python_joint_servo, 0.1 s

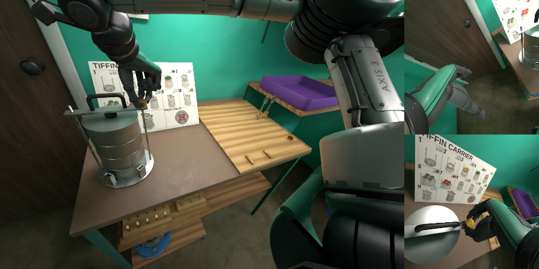R joints 144 31 -115 100 90 -93 105, 542 -136 247, -1 1 -100, 71 -71 -2, 18, tips 16 31 124, 24 64 125, 6 65 125, -10 40 61, -21 40 56. L joints 82 62 -32 125 73 -106 47, 459 244 282, 0 0 -100, -100 0 0, 96, tips 15 12 123, 21 -106 124, 4 -106 125, -13 -107 122, -28 -104 102. Torso joints 183. Base. Head -35 29. Camera 164 -51 439, 60 -50 -62, -56 -82 12
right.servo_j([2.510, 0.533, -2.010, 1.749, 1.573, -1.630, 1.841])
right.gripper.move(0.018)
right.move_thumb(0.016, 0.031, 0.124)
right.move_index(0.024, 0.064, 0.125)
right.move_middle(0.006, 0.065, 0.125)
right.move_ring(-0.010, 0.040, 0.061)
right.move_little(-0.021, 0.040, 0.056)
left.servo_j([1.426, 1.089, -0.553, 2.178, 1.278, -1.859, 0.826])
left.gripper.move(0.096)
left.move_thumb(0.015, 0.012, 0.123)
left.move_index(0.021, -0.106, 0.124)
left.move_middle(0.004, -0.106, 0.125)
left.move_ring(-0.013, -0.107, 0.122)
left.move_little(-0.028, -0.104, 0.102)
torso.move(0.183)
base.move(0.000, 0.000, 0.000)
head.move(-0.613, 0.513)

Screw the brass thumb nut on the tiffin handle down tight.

right.servo_j([2.476, 0.360, -2.049, 1.527, 1.731, -1.839, 2.186])
right.gripper.move(0.004)
right.move_thumb(0.017, 0.046, 0.119)
right.move_index(0.022, 0.055, 0.123)
right.move_middle(0.006, 0.058, 0.123)
right.move_ring(-0.010, 0.040, 0.060)
right.move_little(-0.021, 0.040, 0.054)
left.servo_j([1.428, 1.088, -0.553, 2.178, 1.279, -1.860, 0.828])
head.move(-0.611, 0.513)
